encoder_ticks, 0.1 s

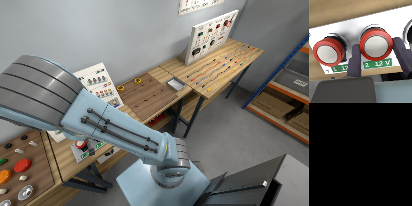R joints -53 32 -22 132 10 3 24, 431 215 850, 33 0 -94, 0 -100 0, 48. Torso joints 483. Base. Camera -2 135 1466, 49 -41 -77, -65 -76 0
1448,2411,1798,3545,2158,2078,2324,48,483,0,0,2048

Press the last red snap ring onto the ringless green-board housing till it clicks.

1459,2409,1808,3545,2157,2081,2322,63,483,0,0,2048
